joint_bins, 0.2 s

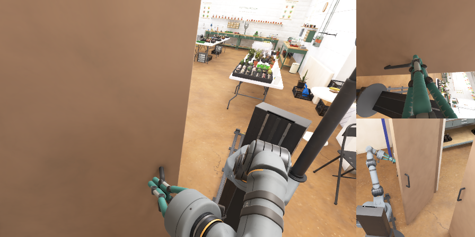R joints -15 -6 35 65 -117 143 -54, 581 -79 1234, -11 -91 -39, 27 -40 87, 2. Torso joints 763. Base. Camera 766 172 1642, -60 -60 -52, -74 67 8

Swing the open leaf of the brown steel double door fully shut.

135 138 138 137 112 125 136 2 128 128 128 128
